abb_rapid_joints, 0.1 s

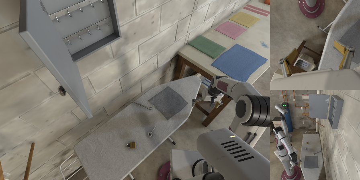R joints 4 16 117 0 47 -4, 438 -30 945, 0 0 -100, 0 100 0, 144. Camera -91 336 1892, 56 12 -82, 10 -99 -7
MoveAbsJ [4.1,16.1,116.8,0.0,47.1,-4.1], vmax, fine, tool0;
g_MoveTo 144.0;

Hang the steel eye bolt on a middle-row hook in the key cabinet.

MoveAbsJ [3.8,16.0,116.9,0.0,47.1,-4.1], vmax, fine, tool0;
g_MoveTo 103.9;
